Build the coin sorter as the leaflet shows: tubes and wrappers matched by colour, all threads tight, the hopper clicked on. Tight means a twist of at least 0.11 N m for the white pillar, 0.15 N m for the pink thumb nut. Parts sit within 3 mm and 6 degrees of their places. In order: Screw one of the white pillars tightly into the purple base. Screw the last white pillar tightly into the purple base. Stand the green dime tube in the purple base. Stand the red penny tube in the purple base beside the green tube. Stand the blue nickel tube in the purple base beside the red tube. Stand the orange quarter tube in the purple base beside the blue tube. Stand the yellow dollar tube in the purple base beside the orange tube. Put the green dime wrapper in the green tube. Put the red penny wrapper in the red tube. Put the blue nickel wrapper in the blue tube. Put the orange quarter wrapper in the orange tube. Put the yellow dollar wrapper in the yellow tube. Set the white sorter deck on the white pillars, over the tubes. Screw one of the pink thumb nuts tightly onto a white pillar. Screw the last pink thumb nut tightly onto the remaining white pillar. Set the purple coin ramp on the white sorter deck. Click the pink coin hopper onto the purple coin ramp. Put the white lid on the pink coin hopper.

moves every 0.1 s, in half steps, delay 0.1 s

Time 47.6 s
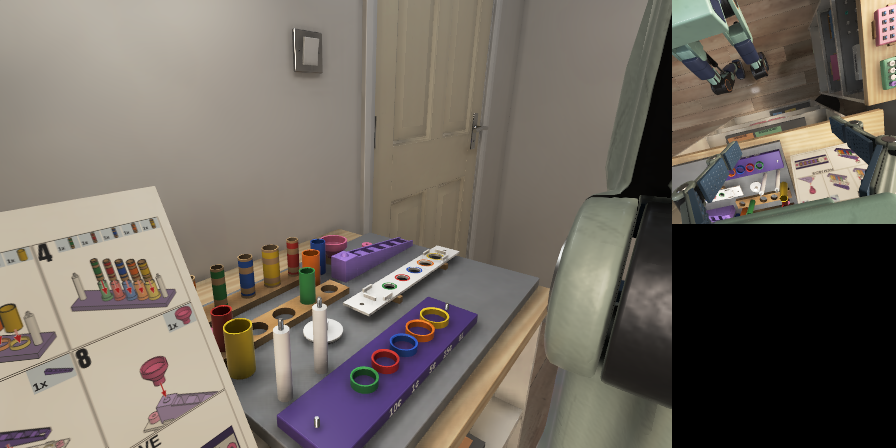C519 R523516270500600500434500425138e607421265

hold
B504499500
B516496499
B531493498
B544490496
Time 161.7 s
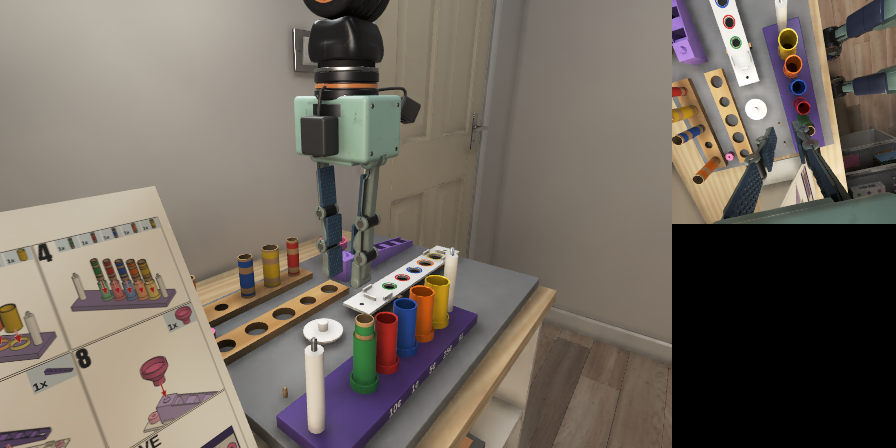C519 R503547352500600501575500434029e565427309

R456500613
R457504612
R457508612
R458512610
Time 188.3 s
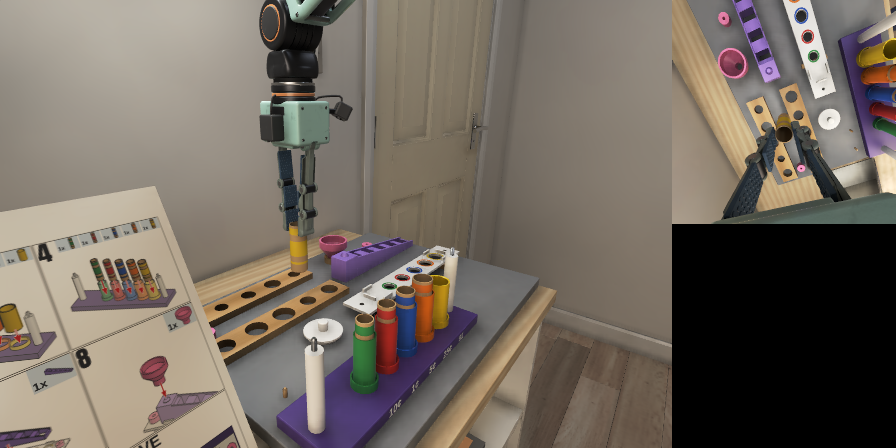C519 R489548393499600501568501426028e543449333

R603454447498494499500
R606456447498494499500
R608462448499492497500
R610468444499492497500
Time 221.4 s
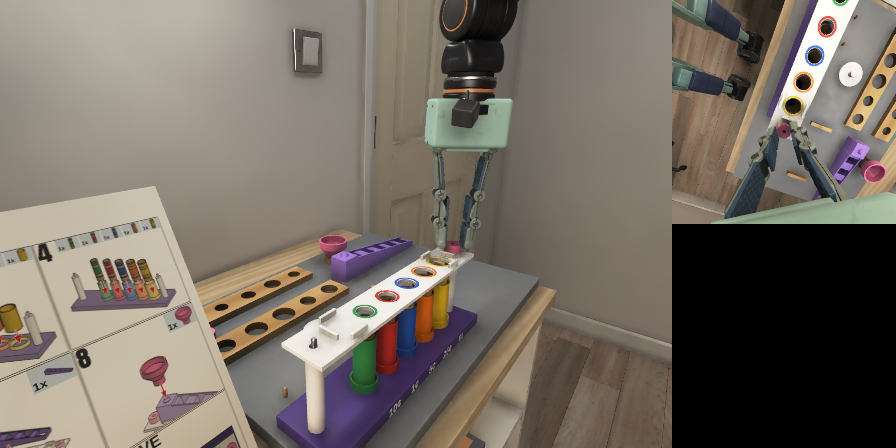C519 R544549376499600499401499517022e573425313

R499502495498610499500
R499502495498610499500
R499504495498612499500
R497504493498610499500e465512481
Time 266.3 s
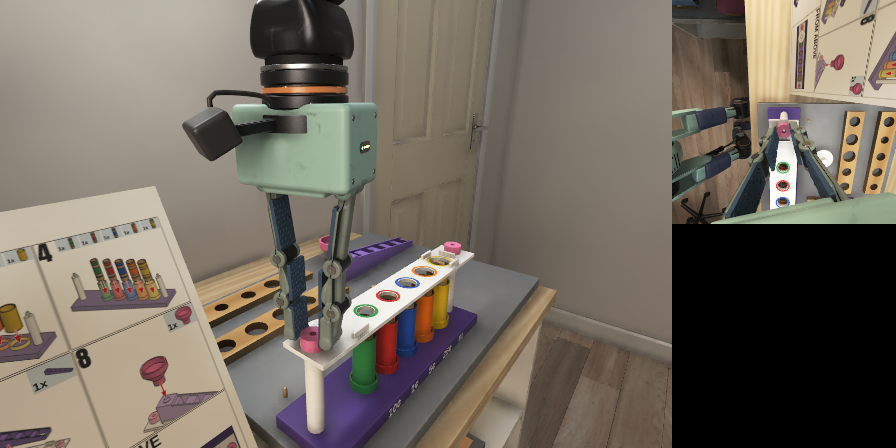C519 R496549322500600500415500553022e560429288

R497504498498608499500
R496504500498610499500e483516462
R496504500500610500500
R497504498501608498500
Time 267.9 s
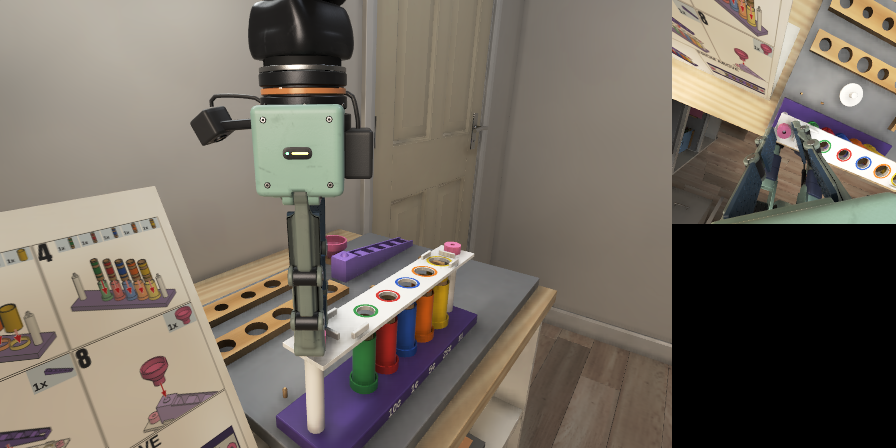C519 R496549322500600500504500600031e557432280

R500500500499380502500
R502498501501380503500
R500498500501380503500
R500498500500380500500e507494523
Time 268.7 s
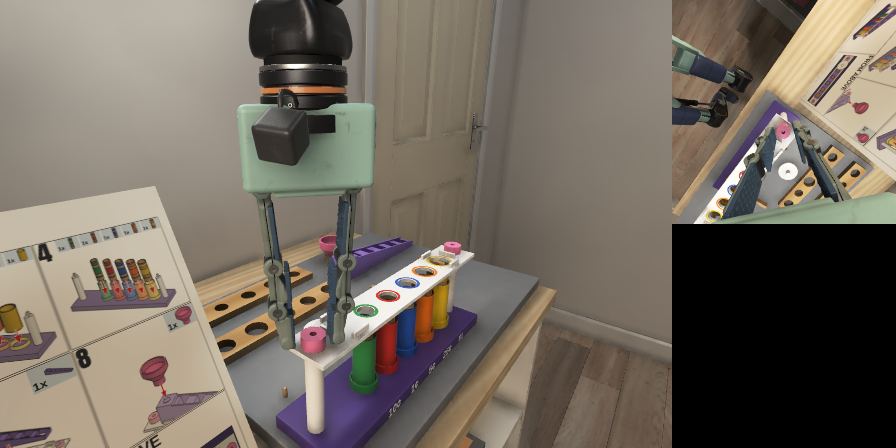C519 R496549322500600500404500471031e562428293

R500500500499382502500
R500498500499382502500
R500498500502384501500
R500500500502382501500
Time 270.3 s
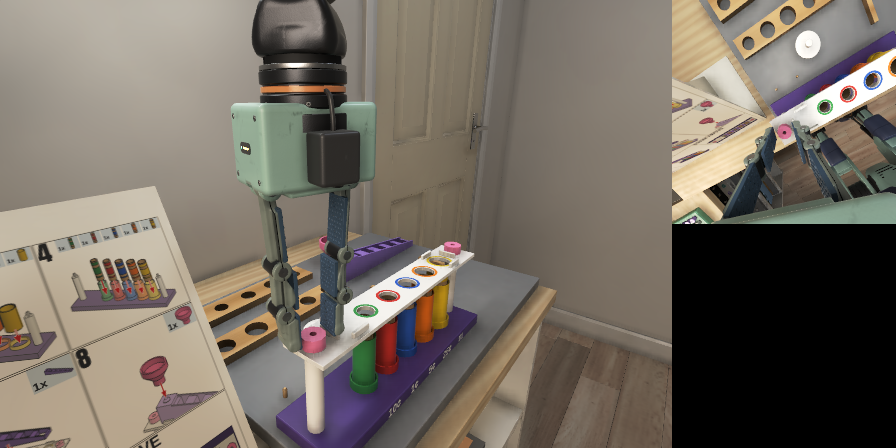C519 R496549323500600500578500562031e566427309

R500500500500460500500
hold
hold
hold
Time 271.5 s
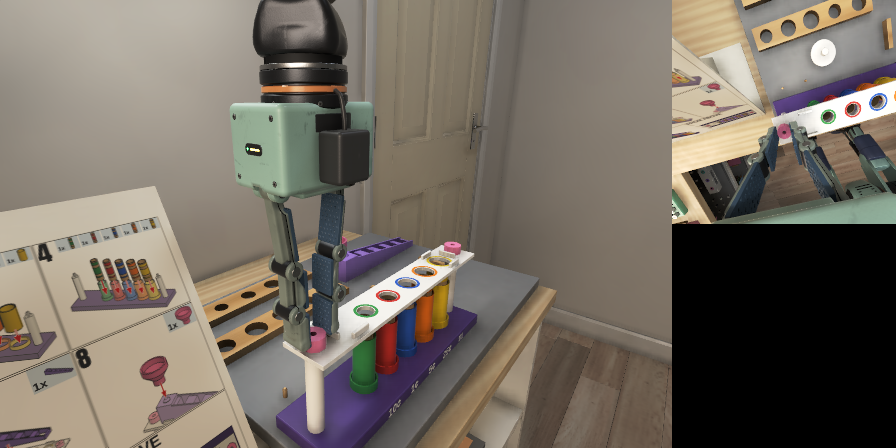C519 R496549322500600500575500566022e566427310

R500502500500608500500
R500502500500610500500
R500502500500610500500
R500502500500610500500e493500477
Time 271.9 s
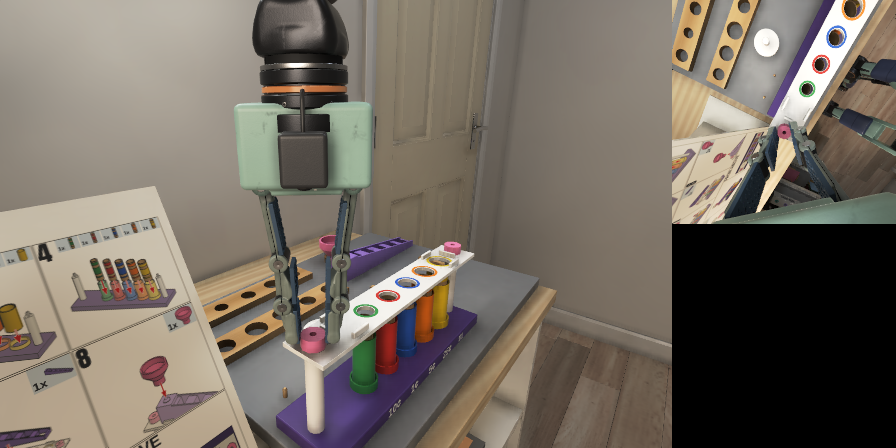C519 R496549322500600500600500492022e565427307

R501502498500612500500
R501502498501612498500
R499502497501610498500
R499502497500610500500
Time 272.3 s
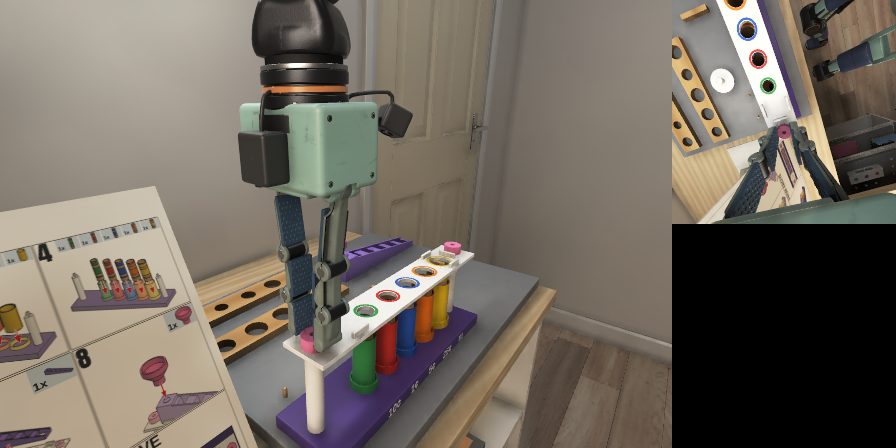C519 R496549322501600500561500421022e564427303

R498502499500608500500
R498502499500612500500
R498502499500610500500
R497502498500612500500e493506477
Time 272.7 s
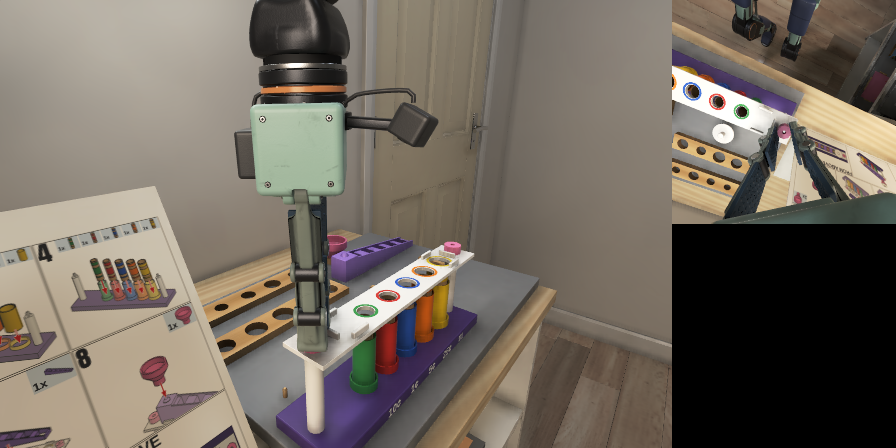C519 R496549322501600500484500401022e563427300

R497502498501610498500
R497502498501612498500
R497502498500610500500
R497502498500610500500
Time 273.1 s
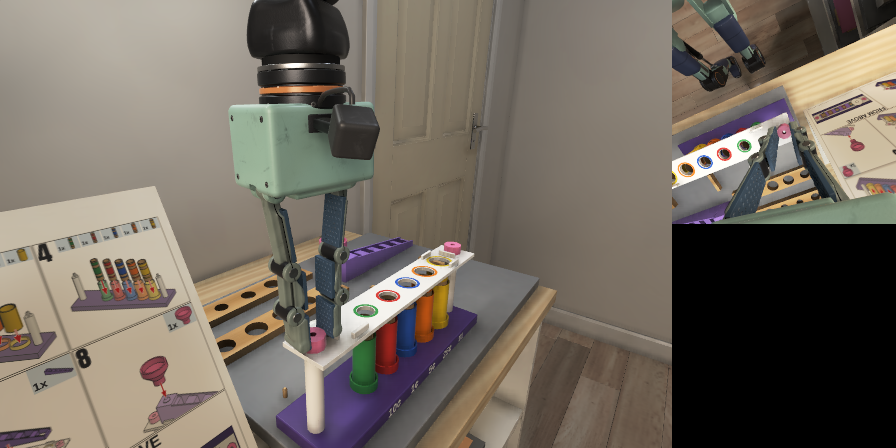C519 R496549322501600499417501445022e562428295

R497502498500610500500
R497502498500610500500e489506472
R496504500500610500500
R497504501501608498500
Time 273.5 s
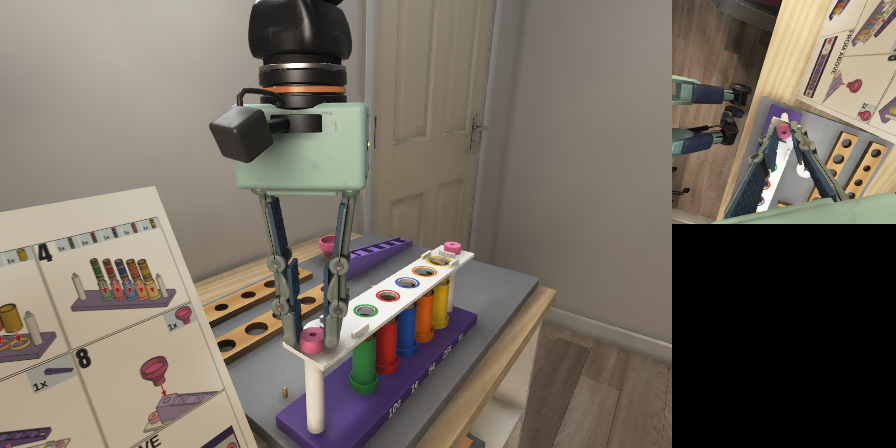C519 R496549322500600499402501522023e561429291

R497502501501592498500
R497502501500572500490
R500502500500540500500
R500502500500514500504
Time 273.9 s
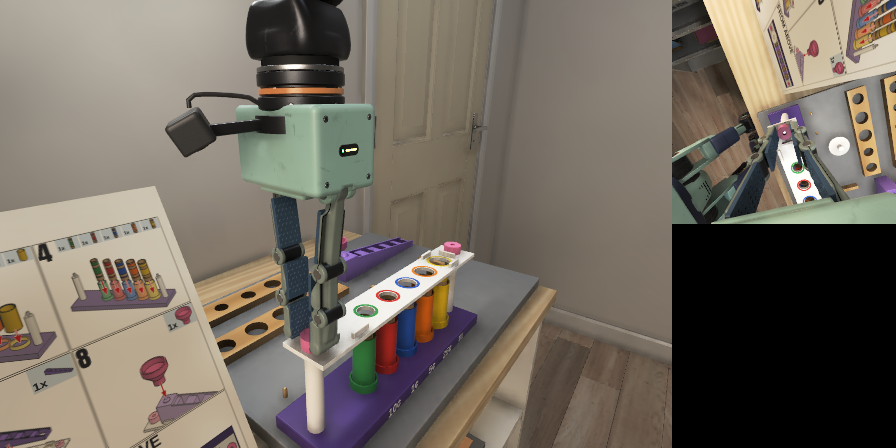C519 R495549322500600499432501574022e559430286

hold
hold
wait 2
R500502500500542500500
R499502502500578500500
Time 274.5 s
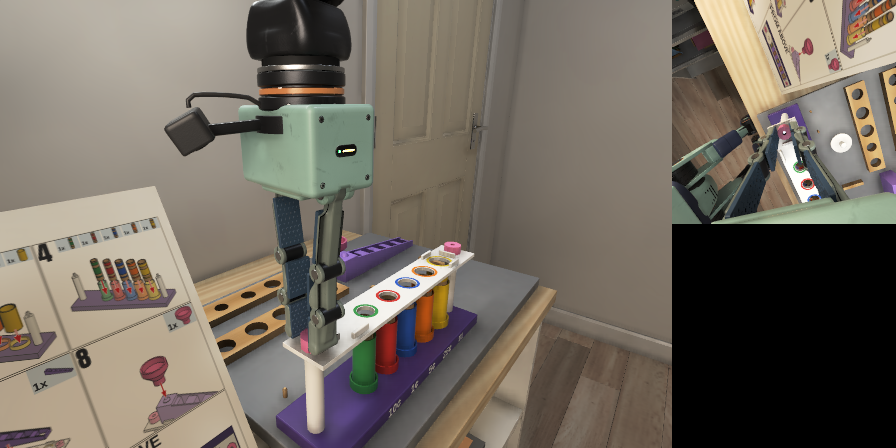C519 R495549322500600499434501575022e559430286

R500502500500562500500
hold
hold
hold
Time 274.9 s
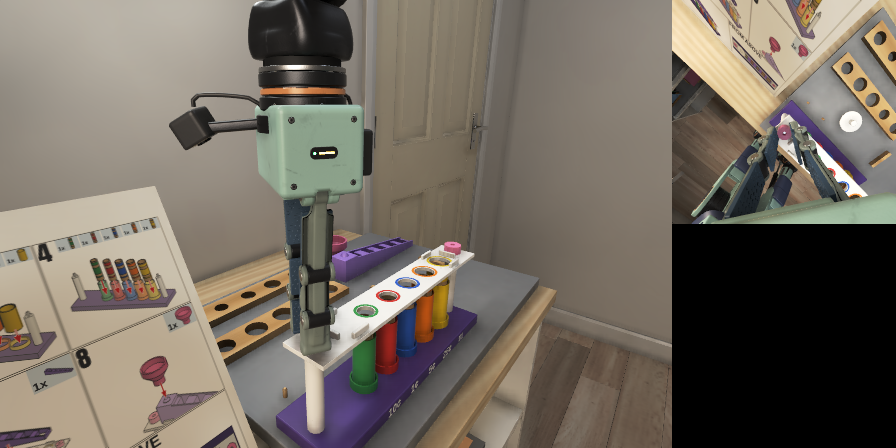C519 R495549322499600499466500594023e558431283

R500502500499502497510
R500502500499502497509
R500500500500502500500
hold
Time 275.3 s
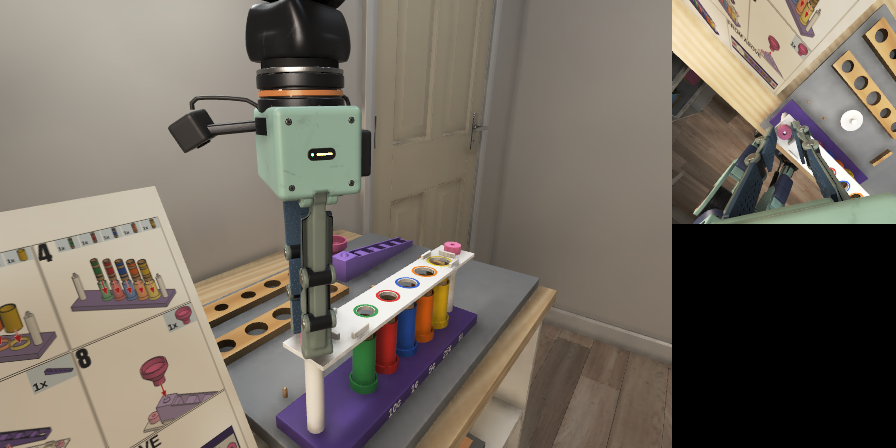C519 R495549322501600499467501594033e557432283

R501492503e503500495
R500480504
R503470518500492500500
R510468538500476500500
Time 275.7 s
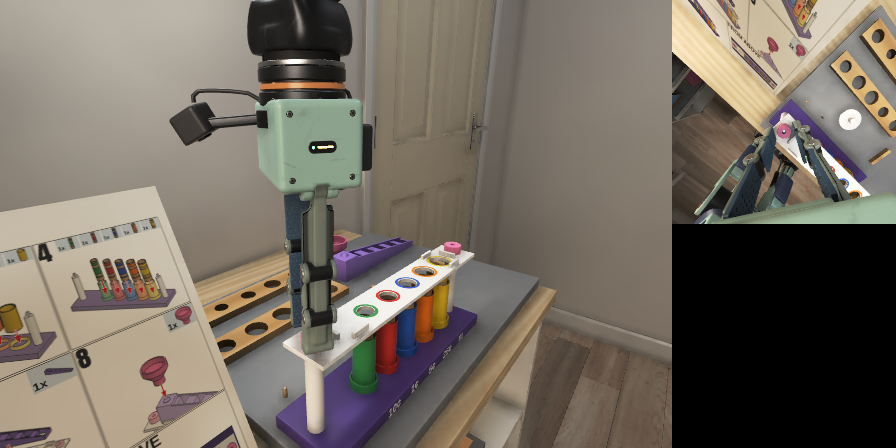C519 R495547323500600499468501595032e558431282

R513478564500454500500
R517490580500428500500
R519500593500412500518
R519506597499406502500
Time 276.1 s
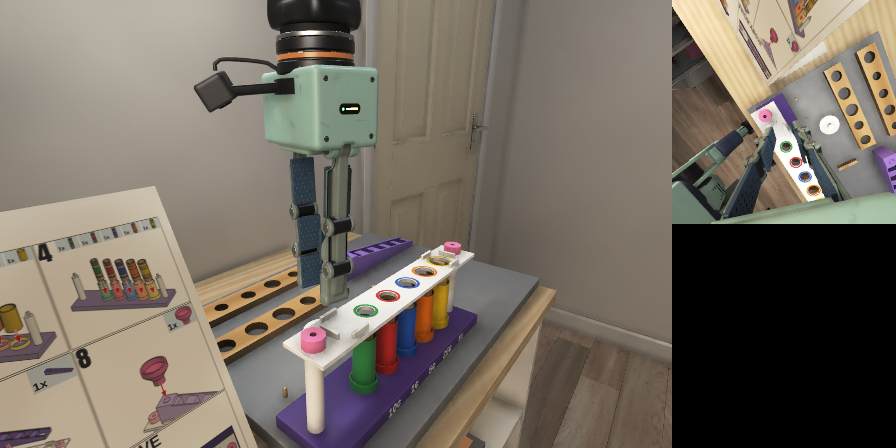C519 R498543335500600499438501579032e560429290

R521510598499404502500
R522514599502404501500
R521518598502406501500
R521520598501404503500
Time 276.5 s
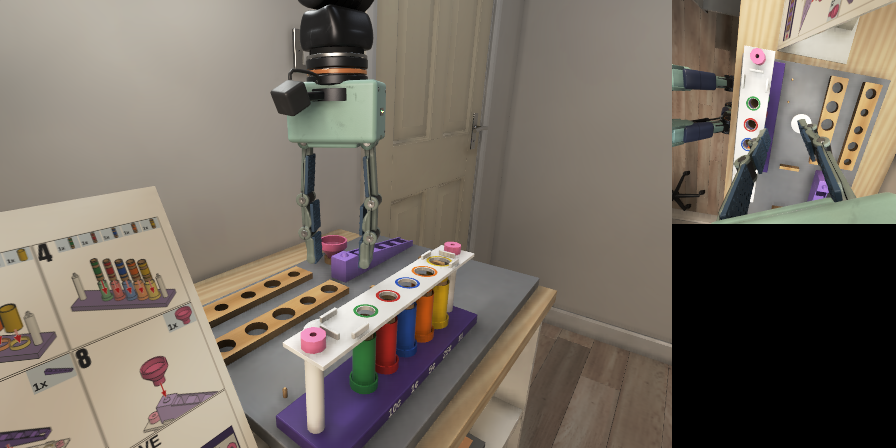C519 R503545356501600499402501519050e557431303

R521522601501402503500
R521522601502404501500
R521524598502404501500
R520524596501404503500e492528568
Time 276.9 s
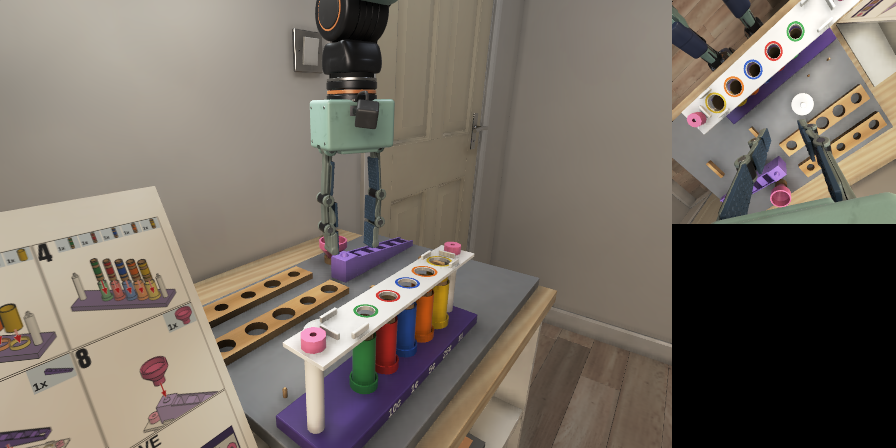C519 R508549378501600499413500450050e554435318

R520526596501404503500
R520528596502404501500
R520528596502404501500
R520528591502404501500
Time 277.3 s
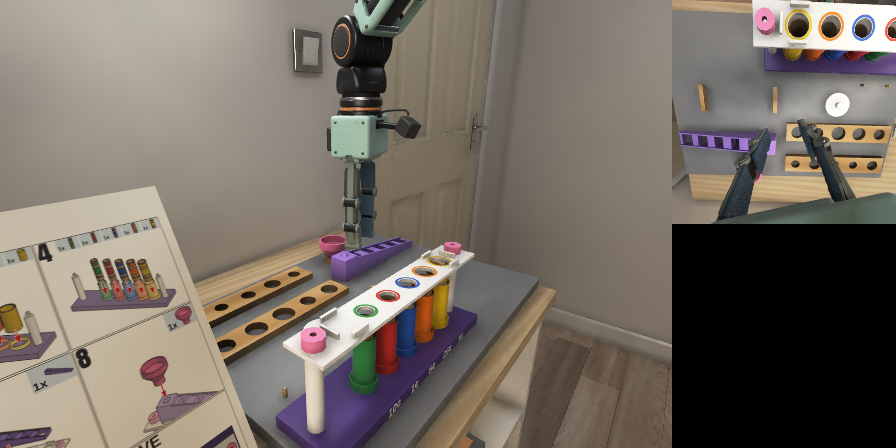C519 R512555398501600499467499406050e553442334

R520530588502406501500
R519530586501406503500
R517530577501410503500
R514526562502422501500
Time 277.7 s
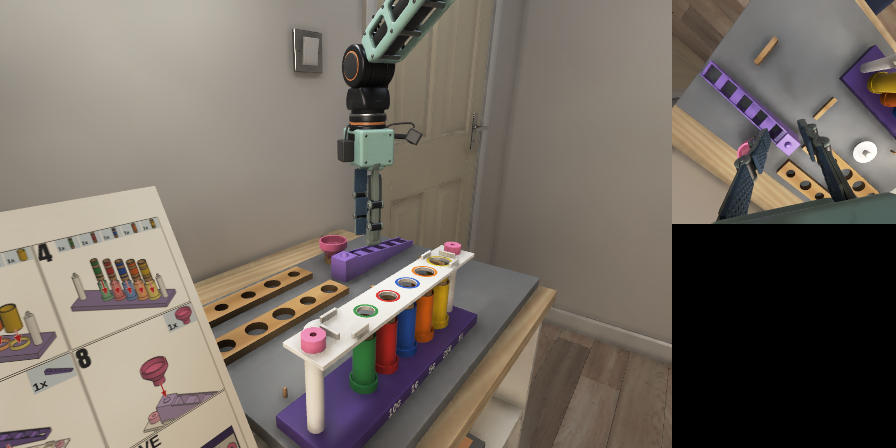C519 R516562418501600499537499407050e556451351

R509522543502440501500
R504518528502466501500
R502510515502484501500
hold
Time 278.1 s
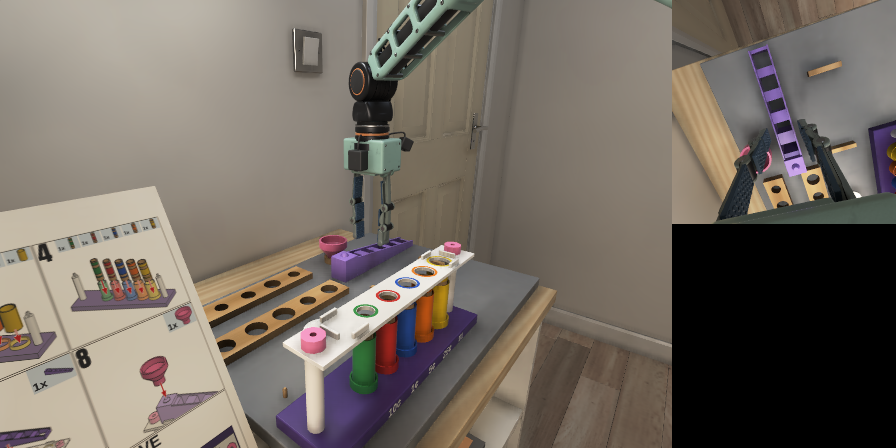C519 R519567428501600499573499432050e559458360

R500500500
hold
hold
hold
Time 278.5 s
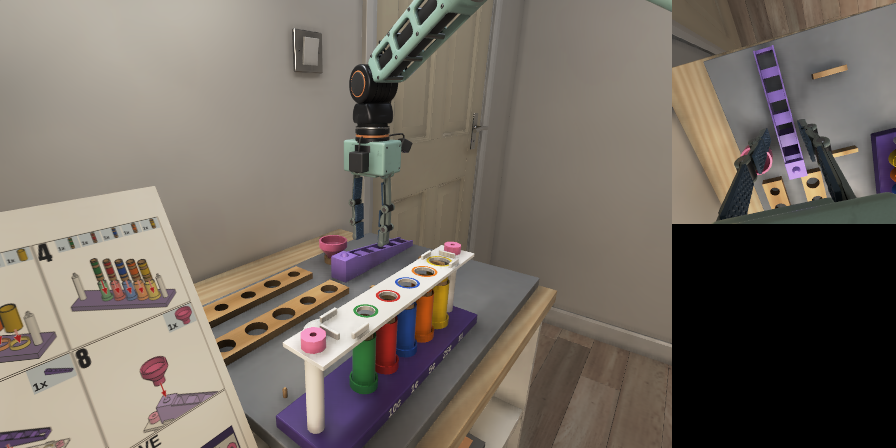C519 R519567429501600500575499434050e559459361

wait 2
R501510498
R502520497
R502532497
R500536500
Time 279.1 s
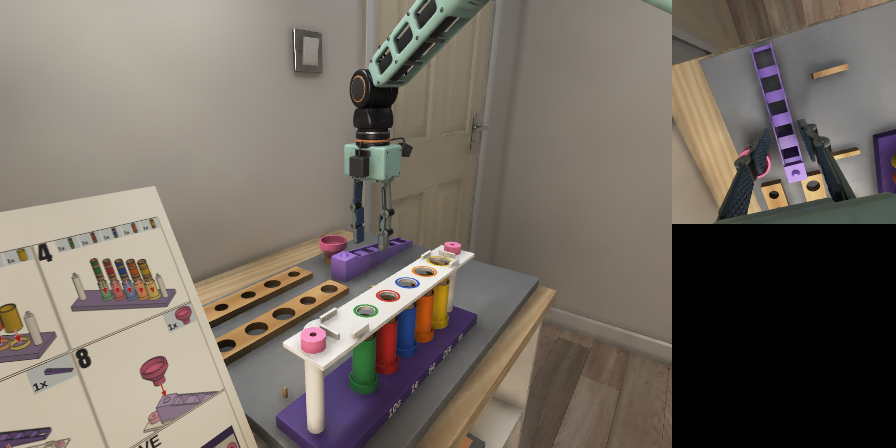C519 R519570428501600500575499434050e559459361

R500532500
R499518502500500500482
R500508500
hold
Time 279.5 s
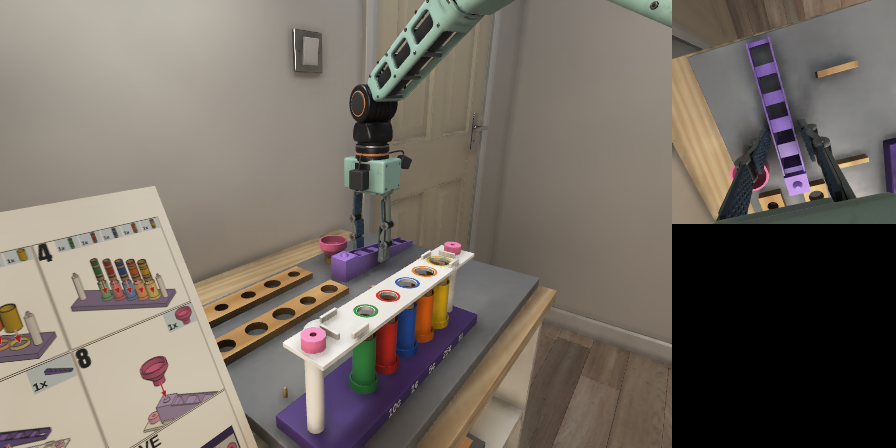C519 R519576428501600500575499434048e558462362

hold
R500498500500500500494
hold
hold
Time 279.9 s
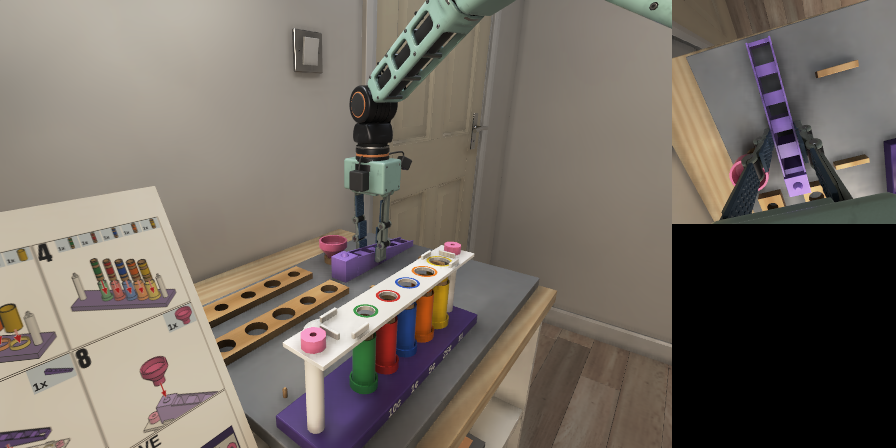C519 R519576428501600500575499434035e558462363

hold
R500486500
R499472497
R500464481501500503500
R498460460
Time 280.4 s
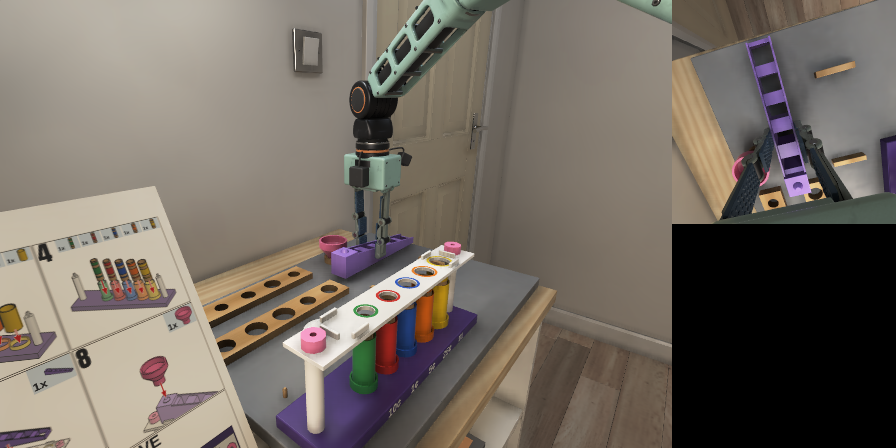C519 R519573428501600500575499434035e558461362

R500454430502500501500e506434443
R498446406503500502500
R499444392503500502500
R501444389502500501500
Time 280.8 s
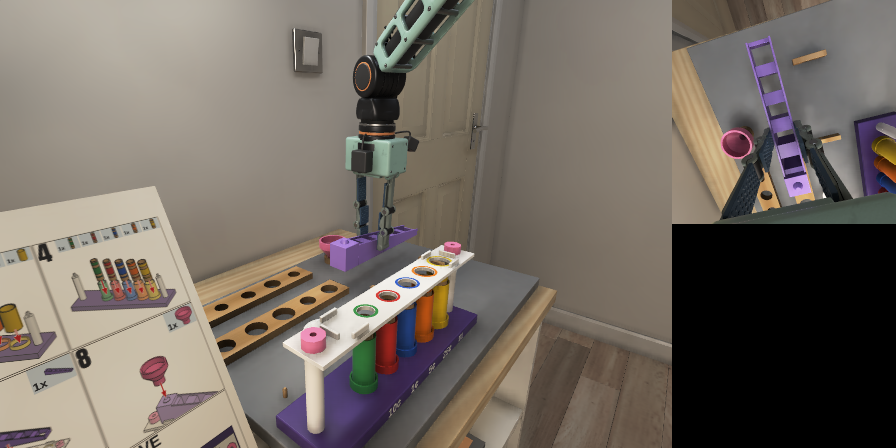C519 R518563414498600502575503434035e561447350

R499450388502500501500
R497452387501500503500
R498452385502500504500
R500454386
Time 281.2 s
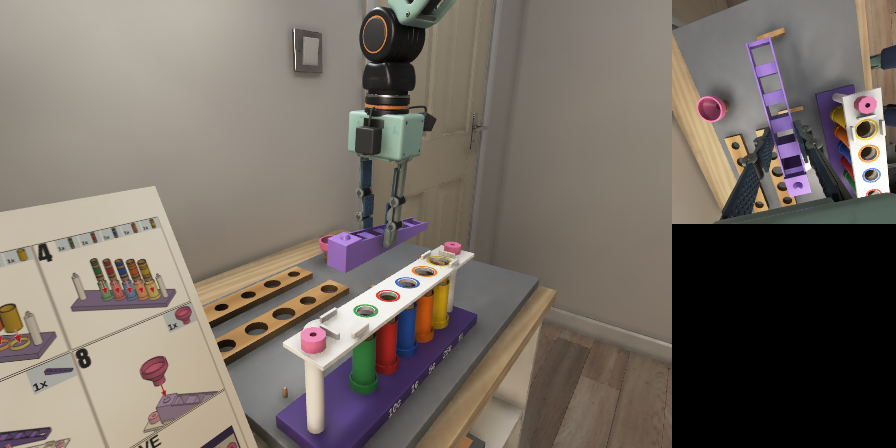C519 R518552390496600505575506434035e568431331

R498456385503500502500
R498462385503500502500
R498468382502500504500
R499478392502500504500
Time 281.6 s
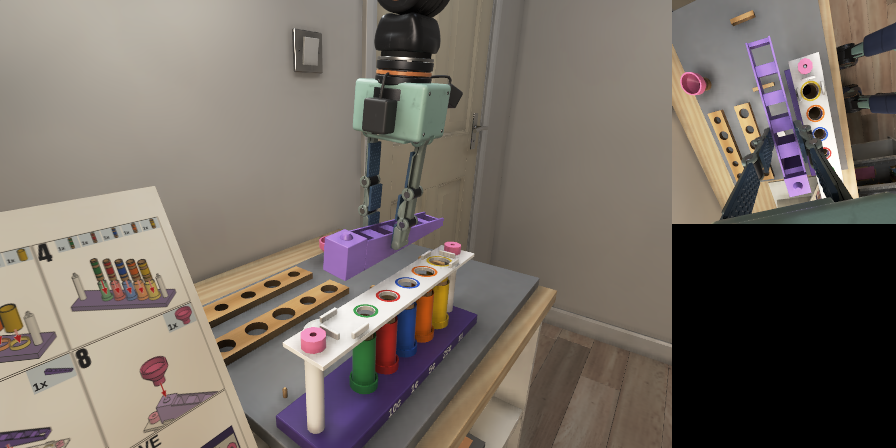C519 R518543365493599509574511434035e580423314

R498498417
R498514448500500500500
R496522475
R498518492
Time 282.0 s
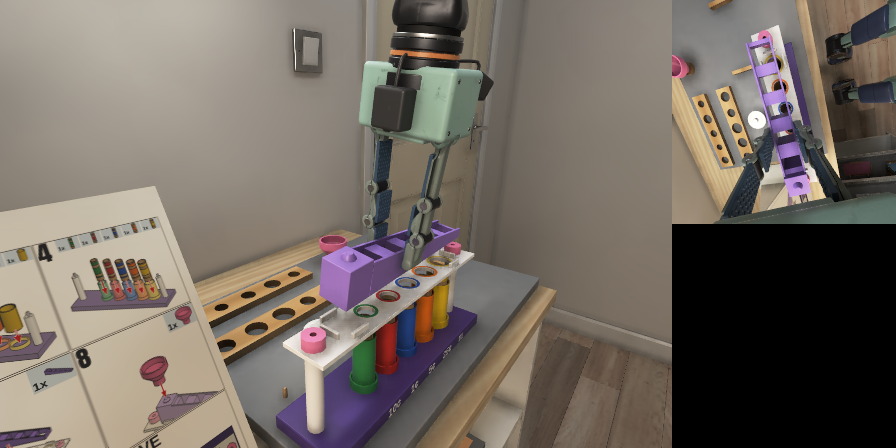C519 R518541347492599511574514434035e587420306

R500510500
hold
hold
hold
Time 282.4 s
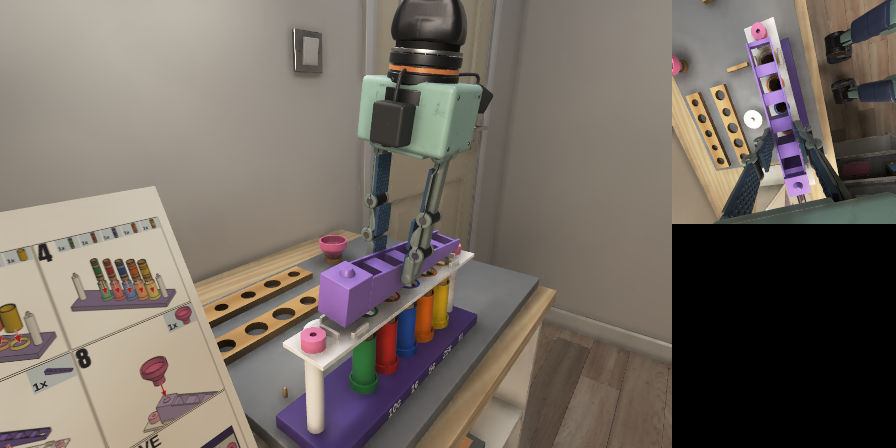C519 R518544346492599510574513434035e586420307

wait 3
R499502497
R499506497
R501508498
R501506498
R501504498
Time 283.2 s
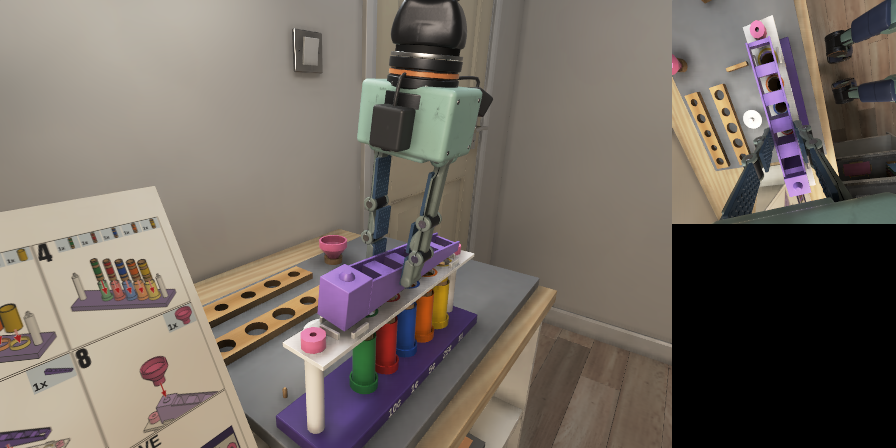C519 R517545345492599511574513434035e585421307

R499502497
R497502498
R495500497
R497502498499498502500
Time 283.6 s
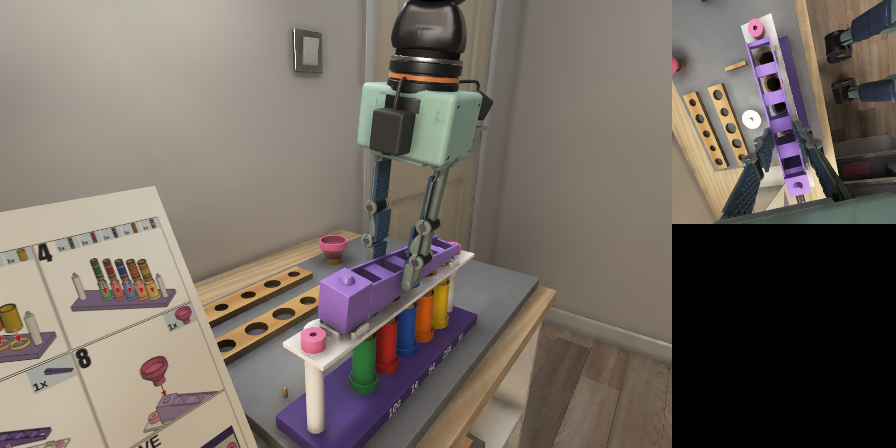C519 R517546345492599511574513434035e584421307

R499502497498498503500
R501502498498500503500
R502500497
R502500497
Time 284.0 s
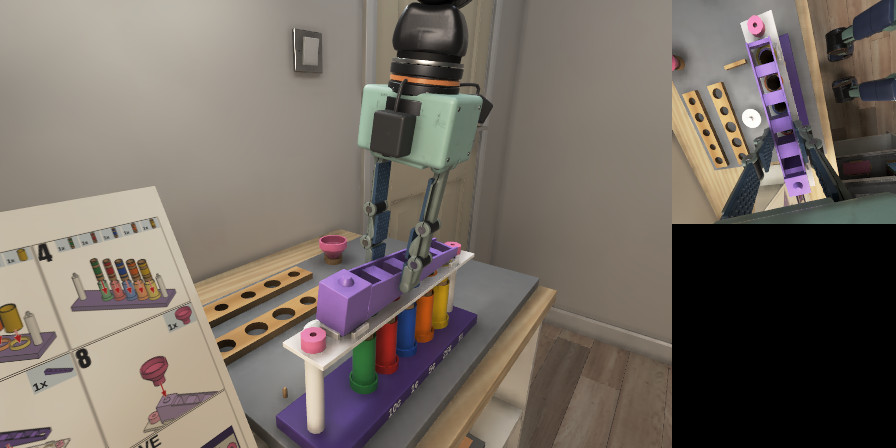C519 R517546345490599510574514434035e585421307

R505500496497500501500
R502502497495500497500
R500504500492500493500
R497506501492500490500
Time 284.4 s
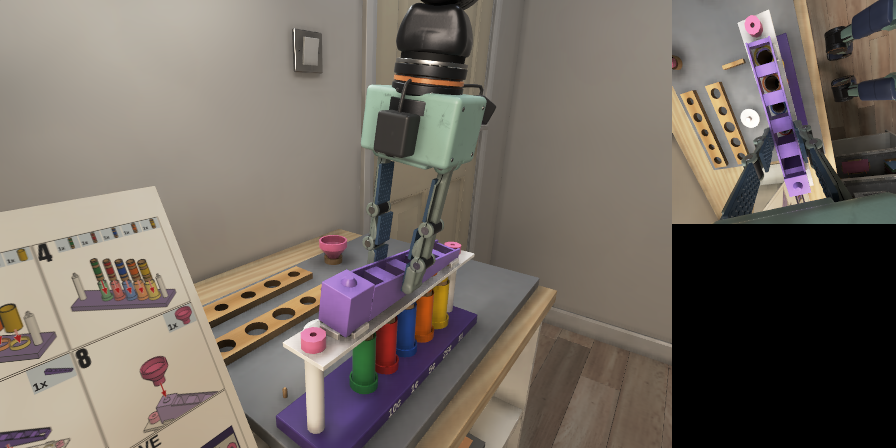C519 R518546344490599509574513434035e585421307

R496506502490500489500
R495506504490500489500
R493506503492500493500
R496502502498500496500
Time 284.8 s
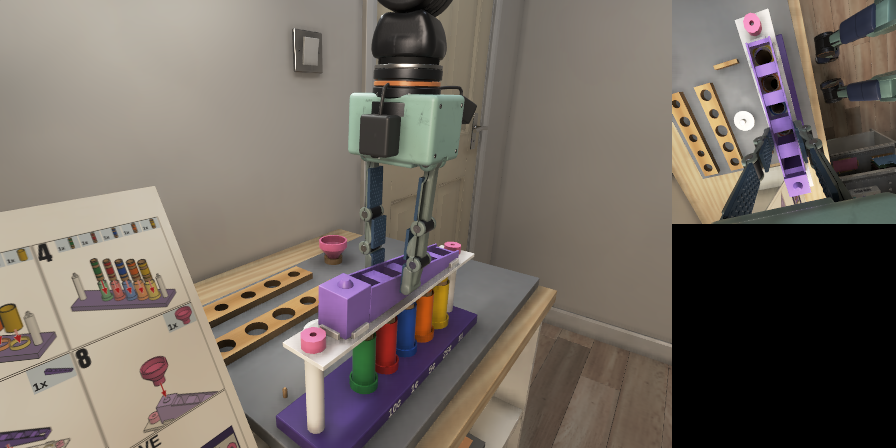C519 R517547345497600502575503434035e579422311

hold
hold
R498502499500500500510
hold
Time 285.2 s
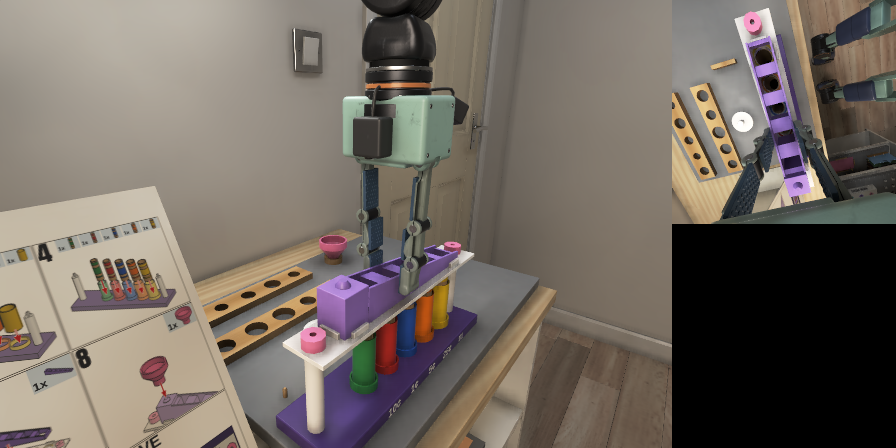C519 R517548345500600500575500434035e577423312

hold
hold
R502496501
R499484502
